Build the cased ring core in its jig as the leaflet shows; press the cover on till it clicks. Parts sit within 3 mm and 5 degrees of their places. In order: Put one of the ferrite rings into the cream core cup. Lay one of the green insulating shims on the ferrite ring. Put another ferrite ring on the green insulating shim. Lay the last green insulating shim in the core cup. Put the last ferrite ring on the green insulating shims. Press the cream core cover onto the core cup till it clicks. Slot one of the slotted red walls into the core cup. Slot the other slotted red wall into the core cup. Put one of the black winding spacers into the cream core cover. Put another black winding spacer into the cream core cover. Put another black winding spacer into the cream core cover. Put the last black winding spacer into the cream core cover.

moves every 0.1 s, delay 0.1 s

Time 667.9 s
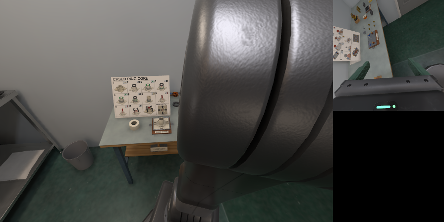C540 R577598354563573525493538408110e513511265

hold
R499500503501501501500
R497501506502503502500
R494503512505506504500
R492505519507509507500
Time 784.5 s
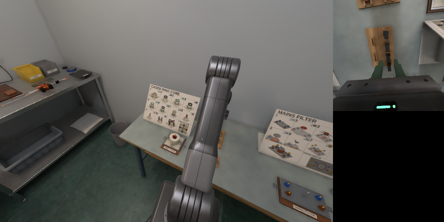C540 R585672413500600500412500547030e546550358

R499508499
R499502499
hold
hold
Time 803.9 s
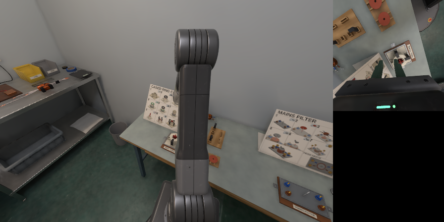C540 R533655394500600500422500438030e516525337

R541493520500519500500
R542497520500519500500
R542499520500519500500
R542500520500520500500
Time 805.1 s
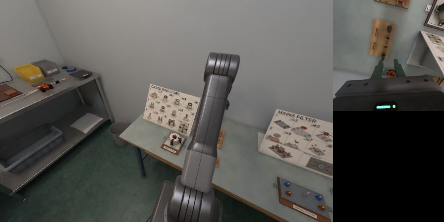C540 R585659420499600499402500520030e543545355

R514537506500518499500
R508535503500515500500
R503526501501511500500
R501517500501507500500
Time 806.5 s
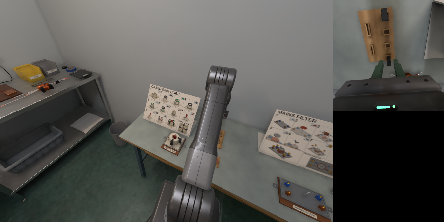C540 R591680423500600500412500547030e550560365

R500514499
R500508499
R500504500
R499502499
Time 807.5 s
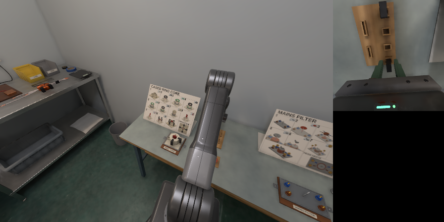C540 R591686423500600500412500547030e551565367

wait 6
R499499499
hold
hold
hold
R499492500
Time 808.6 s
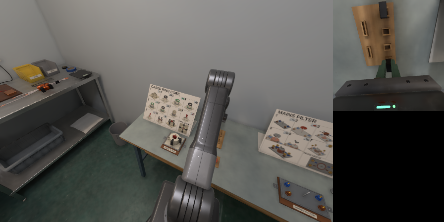C540 R591686423500600500412500547013e551565367

R499482500500501500500
R499468499501506500500
R498457498500511500500
R495449497500514500500
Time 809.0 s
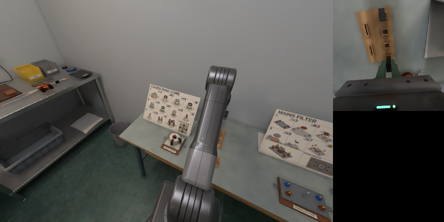C540 R590677423500600500415500553013e550560365

R491448497500516500500
R485449496500517501500
R479453494500517501500
R472460492500516500500
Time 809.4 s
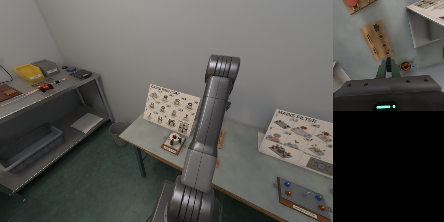C540 R586655422500600500430500571013e545547357

R465469491499516500500
R457481489499516500500
R452490488500516500500
R450496487500516500500
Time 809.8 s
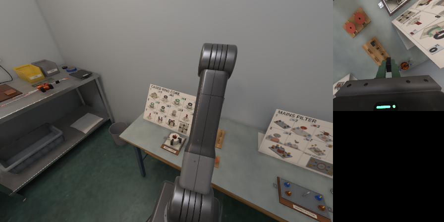C540 R570644418500600500449500586013e535536349

R449498486500517501500
R448500486500517501500
R447499486500517500500
R447499486500518500500
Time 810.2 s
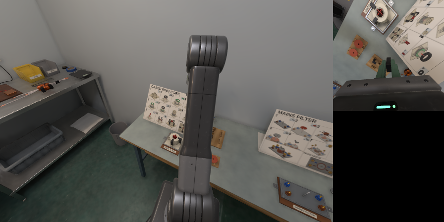C540 R548644412500600500472500596013e525530343

R448499486500518500500
R448500485500517501500
R448501486501517501500
R450506486500517501500
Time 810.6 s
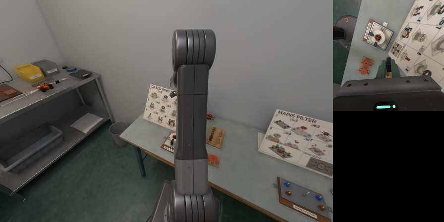C540 R525644406500600500498500600013e514526337

R453513487500517500500
R460525489500517500500
R467535491500517501500
R478544493500517501500
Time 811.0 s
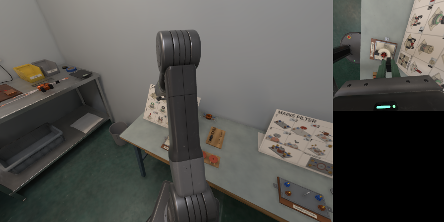C540 R506652402501600500524500597013e505526336

R488548496501517500500
R495547498501514500500
R499541499501510501500
R500530498500505501500
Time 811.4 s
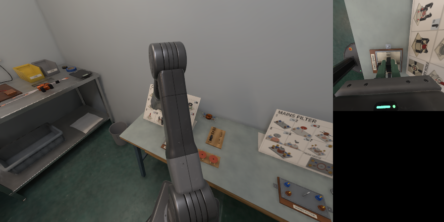C540 R501672401500600500545500589013e498535347

R501519498500502500500
R501508499
hold
hold
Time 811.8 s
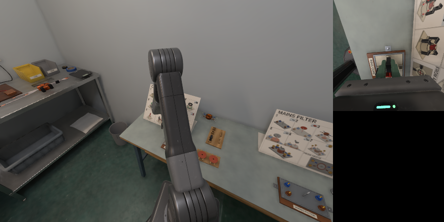C540 R501679400500600500548500588013e497541354

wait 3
R501499498
hold
hold
R501499499
hold
R501500499
R501503498
R502505498
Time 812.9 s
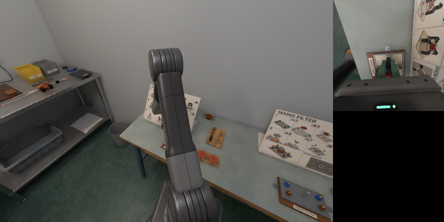C540 R501680400500600500548500588013e497541354

R502505498
R502504498
R501504498
R501505499
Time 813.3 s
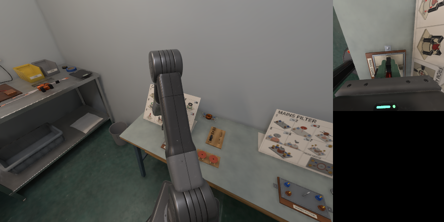C540 R502682400500600500548500588013e497542355

R500505499
R500505499
R501504499501500500512
hold
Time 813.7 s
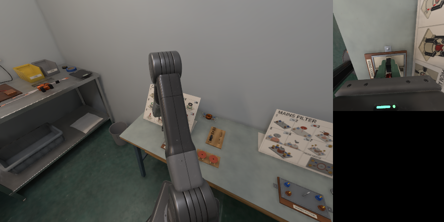C540 R502685400500600500548500588013e496544357

hold
hold
hold
R500499499
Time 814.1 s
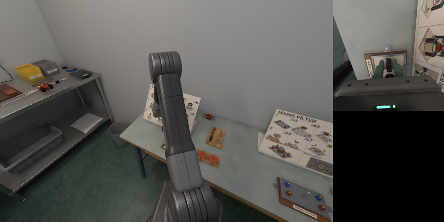C540 R502685400500600500548500588025e496544357

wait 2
R501492499
R501484499500499500500
R504477498500495500500
R508474498500491500505
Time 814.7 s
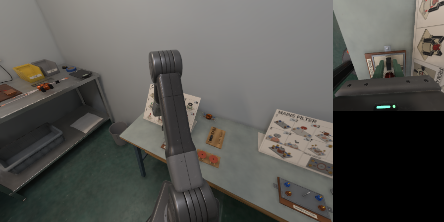C540 R502682400500600500547500588025e497542355

R516477497500487500500
R524484497500484500500
R530490497500482500500
R532493497500482500500
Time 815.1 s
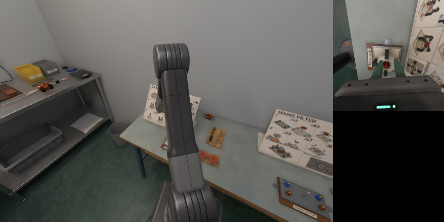C540 R508673400500600500530499595030e502536350

R532496496499482500500
R532497496499482500500
R532498496500482500500
R532499496501482500500
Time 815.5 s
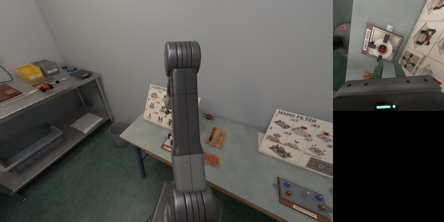C540 R522671399500600500503500600030e510535349

R531499496500482500500
R531499496500482499500
R532500496500482499500
R532500496500482500500
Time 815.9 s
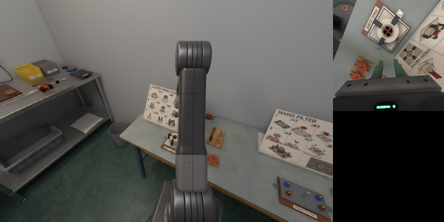C540 R535671397500600500476500597030e518535349

R532499496500482500500
R532499497500482500500
R531499497500482500500
R531500497500483499500
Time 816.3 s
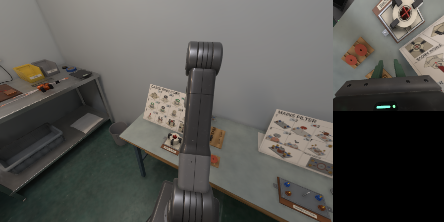C540 R549671396500600500451500587030e526535349

R532501496500483499500
R532502496500482500500
R531503496500482500500
R530505497500482500500
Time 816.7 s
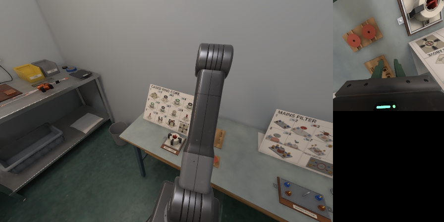C540 R563671395500600500430500571030e534537350

R526508497500484499500
R520511497500486499500
R511510498500490500500
R505508499500494500500
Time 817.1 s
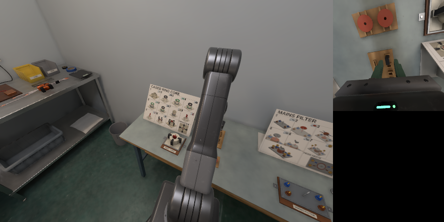C540 R574675394500600500415500552030e541540351

R501505499
hold
hold
hold
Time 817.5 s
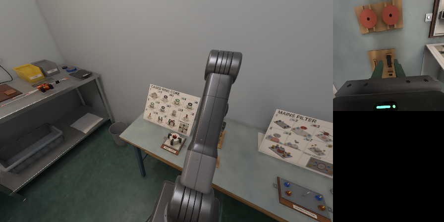C540 R575678394500600500412500548030e543542353

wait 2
R499499500
hold
R499499499501499500500
hold
R500500499500500500500
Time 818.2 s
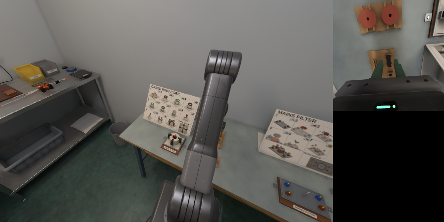C540 R575677394500600500412500547030e543542353

hold
R499504500
R499509499
R500515499
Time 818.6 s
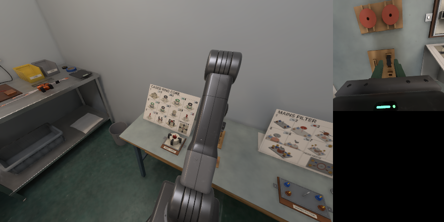C540 R575678394500600500412500547030e543543353

R500518499
R499514499
R499508499
R500504499
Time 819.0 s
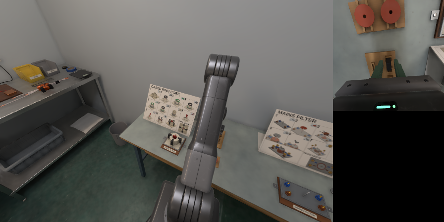C540 R575685394500600500412500547030e544547357

R500503499
hold
hold
R499499500500500500470
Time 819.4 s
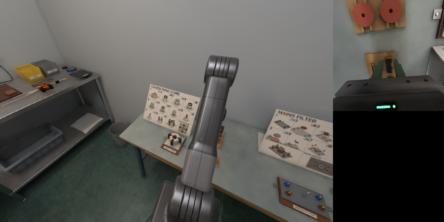C540 R575687394500600500412500547030e544548358

hold
hold
hold
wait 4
R500492499
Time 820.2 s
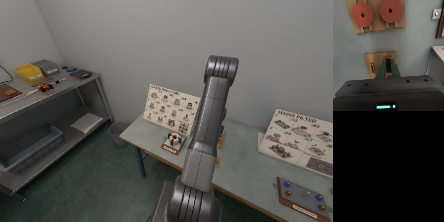C540 R575687394500600500412500547013e544548358

R500484499500499500500
R499480499500494500500
R499481499500488500500
R497483500500484500500
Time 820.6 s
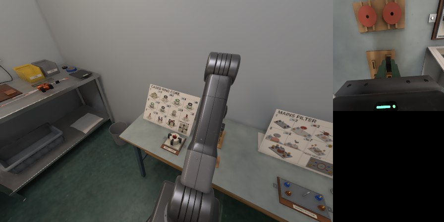C540 R575680394500600500409500542013e543545355

R495485500500482500500
R493487500500482500500
R492488501500482500500
R490489502500481500500
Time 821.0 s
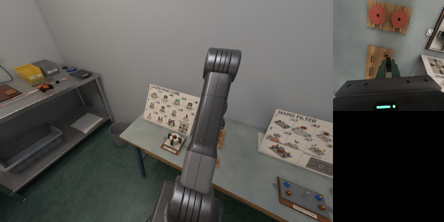C540 R573674394500600500401500517013e541540351

R488490502500481500500
R487491501500481500500
R487493501500481500500
R487494502500482500500
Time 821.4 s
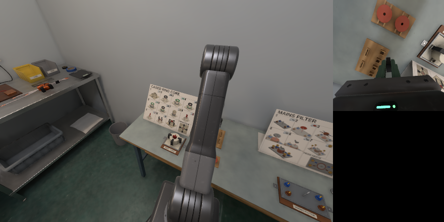C540 R568670395500600500401500488013e537538349

R487495502500482500500
R486495502500481500500
R486496502500481500500
R486497502500482500500
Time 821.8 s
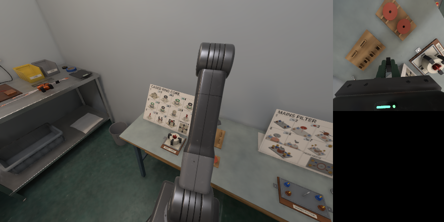C540 R562668397500600500408500461013e534536349

R486497502500482500500
R486497502501481500500
R486497502501481501500
R485498502500482500500
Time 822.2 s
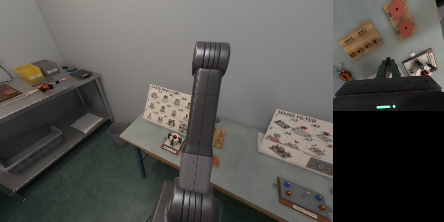C540 R556668398500600500422500437013e530535348

R486499502500482500500
R486499502500481500500
R486498502500481500500
R485498502500482500500
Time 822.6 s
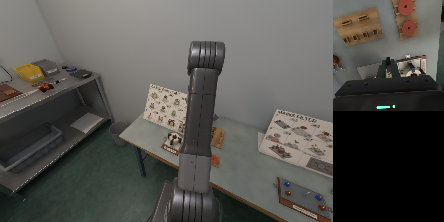C540 R550667399500600500443500418013e527535348

R485499502500482500500
R486499502500481500500
R486499502500481500500
R486498502500482501500
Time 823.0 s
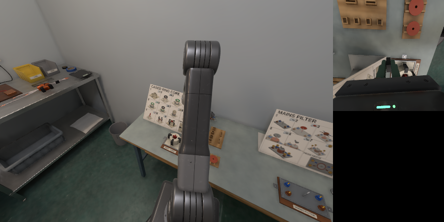C540 R543667401500600500471500404013e522534348

R486498502500482501500
R486499502500481500500
R486499502500481500500
R486499502500482500500
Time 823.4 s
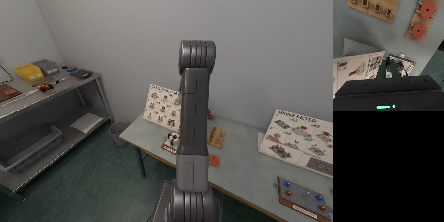C540 R538667402500600500496500400013e520534349

R486499502501482500500
R486499501501481500500
R486499501500481500500
R486499502500482500500
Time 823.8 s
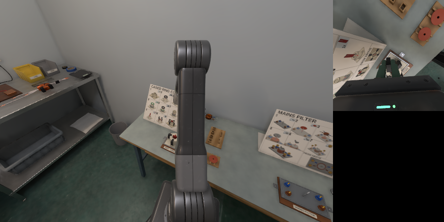C540 R532666403500600500523500403013e516534348

R486499502500482500500
R486500502500481500500
R486500502500481501500
R486501502500481501500
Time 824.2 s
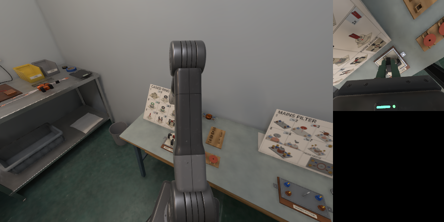C540 R525667404500600500550500413013e513534349

R486501502500482500500
R487503502500482500500
R488505502500481500500
R493509500500481500500
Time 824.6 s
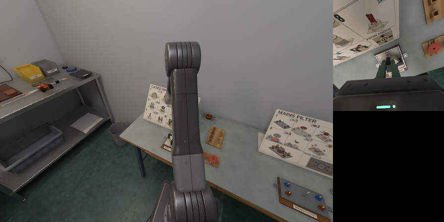C540 R520668405500600500572500430013e509535350

R497512499501482500500
R500516499501486501500
R500518499500489500500
R501518499500494500500
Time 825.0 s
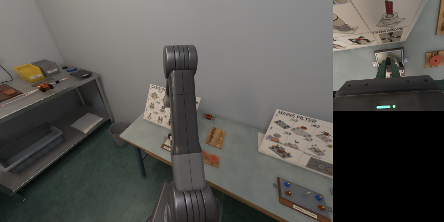C540 R518674406500600500586500449013e508538353

R500515499
R501509498
R500502499
hold
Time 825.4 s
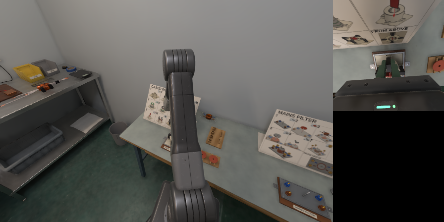C540 R518680405500600500588500452013e507542357

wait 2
R500501498
R500504497
R500505496
R500505497
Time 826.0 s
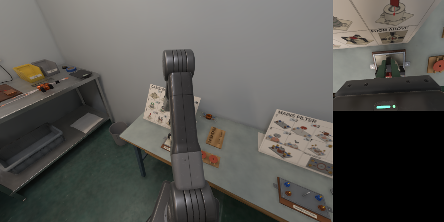C540 R518680405500600500588500452013e507543357

R500505498
R500505499
R500504499
R500505499
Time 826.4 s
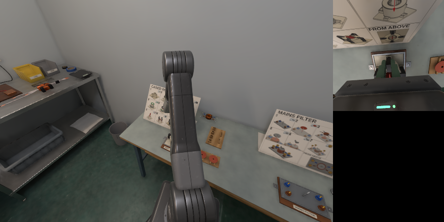C540 R518683405500600500588500452013e507544359

R500507499500500500512
R500506499
hold
hold
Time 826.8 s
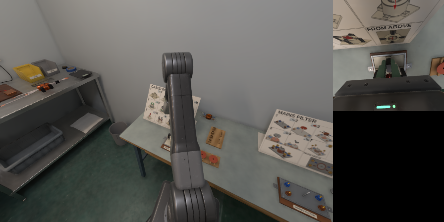C540 R518685405500600500588500452013e507546360

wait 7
R501499499
hold
hold
R500498499
